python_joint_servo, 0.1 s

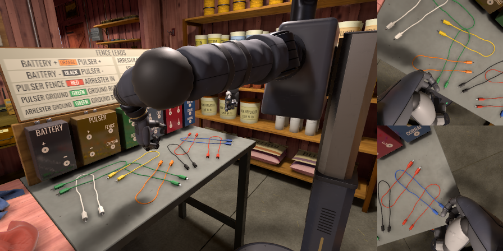R joints 88 78 -104 110 -72 66 -89, 411 -271 192, -27 83 -48, 29 -41 -87, 16, tips 17 25 106, 17 69 108, 6 44 74, -10 40 66, -21 39 60. L joints 71 79 -84 110 -74 69 -88, 410 274 191, -26 -84 -48, -28 -41 87, 16, tips 17 -25 106, 17 -69 108, 6 -44 74, -10 -41 66, -21 -39 60. Torso joints 783. Base. Camera -72 798 471, 54 -78 -31, -82 -57 -2
right.servo_j([1.534, 1.358, -1.808, 1.925, -1.252, 1.145, -1.547])
right.gripper.move(0.016)
right.move_thumb(0.017, 0.025, 0.106)
right.move_index(0.017, 0.069, 0.108)
right.move_middle(0.006, 0.044, 0.074)
right.move_ring(-0.010, 0.040, 0.066)
right.move_little(-0.021, 0.039, 0.060)
left.servo_j([1.232, 1.375, -1.472, 1.925, -1.293, 1.199, -1.533])
left.gripper.move(0.016)
left.move_thumb(0.017, -0.025, 0.106)
left.move_index(0.017, -0.069, 0.108)
left.move_middle(0.006, -0.044, 0.074)
left.move_ring(-0.010, -0.041, 0.066)
left.move_little(-0.021, -0.039, 0.060)
torso.move(0.783)
base.move(0.000, 0.000, 0.000)

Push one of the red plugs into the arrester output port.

right.servo_j([1.533, 1.368, -1.808, 1.929, -1.252, 1.144, -1.552])
right.move_thumb(0.017, 0.025, 0.107)
right.move_index(0.017, 0.069, 0.109)
right.move_middle(0.006, 0.044, 0.075)
right.move_ring(-0.010, 0.041, 0.066)
right.move_little(-0.021, 0.039, 0.059)
left.servo_j([1.234, 1.375, -1.471, 1.933, -1.296, 1.199, -1.524])
left.move_thumb(0.017, -0.025, 0.107)
left.move_index(0.017, -0.069, 0.109)
left.move_middle(0.006, -0.044, 0.075)
left.move_little(-0.021, -0.039, 0.059)
base.move(0.004, 0.000, 0.021)
